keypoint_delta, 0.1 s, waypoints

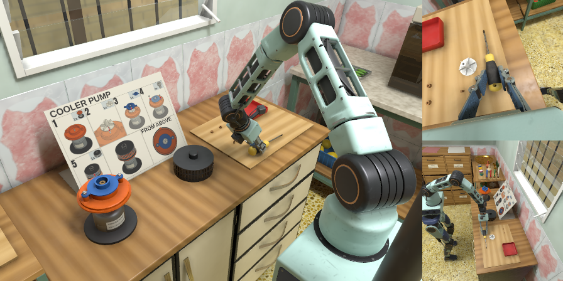R 191 749 1008, 42 81 42, 71 0 -71, 31. Base. Camera 1637, 2 59 81, 100 -3 0

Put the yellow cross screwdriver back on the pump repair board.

R500500499481500522520499482 B500499500
